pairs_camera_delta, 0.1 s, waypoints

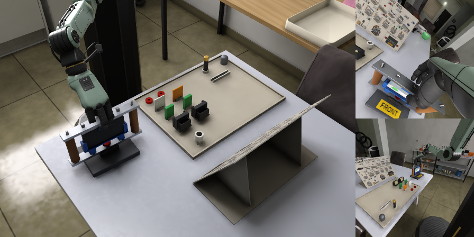R -247 -2 1176, -1 70 71, 58 59 -57, 44, tips 20 24 149, 31 87 150, 8 88 150, -13 48 79. Base. Camera 1778, 1 -70 -71

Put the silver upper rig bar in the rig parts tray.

position x=+0 y=+0 z=+0 rotation rx=-0.1 ry=+0.0 rz=-0.7 grip=-10 thumb thumb_x=+0 thumb_y=+5 thumb_z=+0 index index_x=+0 index_y=-5 index_z=+0 middle middle_x=+0 middle_y=-5 middle_z=+0 ring ring_x=+0 ring_y=+1 ring_z=-1
